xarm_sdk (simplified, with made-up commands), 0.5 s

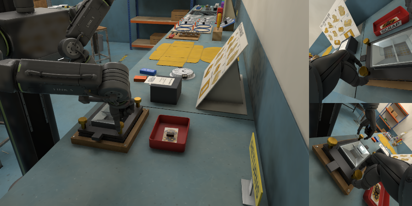R 541 -121 79, 0 0 -100, -50 87 0, 21, tips 13 16 104, 13 63 105, 6 36 62, -8 34 56, -18 33 50. L 379 17 78, 1 0 -100, -69 -72 -1, 21, tips 12 -16 104, 13 -63 105, 5 -37 62, -8 -34 56, -18 -33 50. Base. Camera 929 -600 473, -43 77 -47, 87 49 -1
right.set_servo_cartesian([541.0, -120.8, 78.8, 180.0, 0.3, -149.9])
right.set_gripper_position(220)
right.move_thumb(13.0, 16.0, 104.1)
right.move_index(12.9, 62.9, 105.3)
right.move_middle(5.6, 36.1, 61.9)
right.move_ring(-8.4, 34.1, 55.6)
right.move_little(-18.1, 32.9, 49.9)
left.set_servo_cartesian([379.2, 17.1, 78.5, -179.6, -0.1, -43.7])
left.set_gripper_position(221)
left.move_thumb(12.0, -16.2, 104.1)
left.move_index(12.7, -62.8, 105.0)
left.move_middle(5.2, -36.7, 62.2)
left.move_ring(-7.9, -33.8, 55.6)
left.move_little(-17.6, -32.9, 50.0)
base.move(0.0, 0.0, 0.0)

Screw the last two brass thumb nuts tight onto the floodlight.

right.set_servo_cartesian([540.5, -120.6, 77.5, 180.0, 0.2, -149.9])
right.move_thumb(12.8, 15.8, 104.1)
right.move_middle(5.6, 36.1, 62.0)
right.move_ring(-8.5, 34.0, 55.0)
right.move_little(-18.0, 32.9, 49.6)
left.set_servo_cartesian([379.2, 16.8, 78.4, -179.6, -0.1, -43.7])
left.set_gripper_position(222)
left.move_thumb(12.1, -16.0, 104.1)
left.move_index(12.7, -62.7, 104.9)
left.move_middle(5.2, -36.8, 62.3)
left.move_little(-17.4, -32.9, 50.1)
